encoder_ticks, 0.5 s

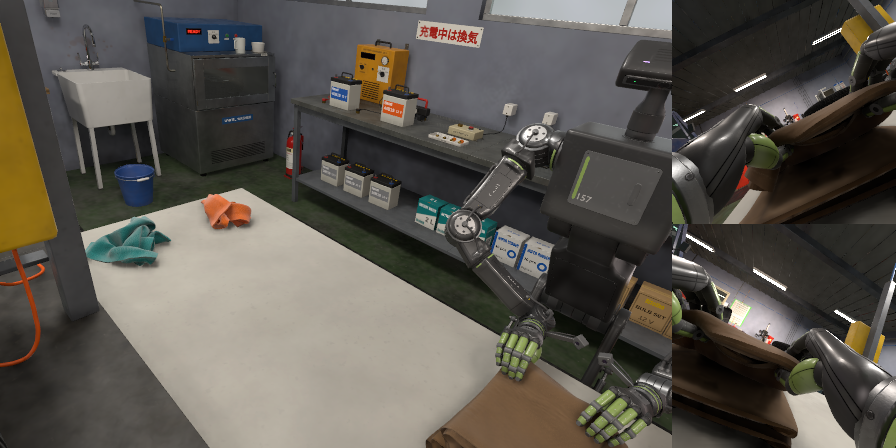R joints 50 11 -111 84 -52 -88 125, 507 44 881, 86 19 -47, 49 -4 87, 5, tips 17 42 122, 17 63 126, 4 60 126, -12 56 121, -28 56 109. L joints -6 16 -9 94 -6 15 27, 522 182 882, 83 -30 -47, -48 5 -88, 2, tips 18 -43 123, 22 -62 126, 2 -58 126, -13 -54 122, -28 -54 109. Torso joints 474. Base. Camera 1250 181 1549, -64 -60 -47, -71 70 8
2620,2171,784,3001,1460,1048,3471,5,17,42,122,17,63,126,4,60,126,-12,56,121,-28,56,109,1978,2232,1941,3113,1975,2222,2359,2,18,-43,123,22,-62,126,2,-58,126,-13,-54,122,-28,-54,109,474,0,0,2048

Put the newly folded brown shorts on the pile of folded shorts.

2611,2165,782,2993,1449,1036,3471,0,21,78,100,20,36,114,5,47,120,-11,51,119,-28,57,110,1971,2229,1945,3111,1974,2236,2354,0,22,-81,98,19,-34,113,4,-45,119,-12,-53,122,-28,-54,109,474,0,0,2048
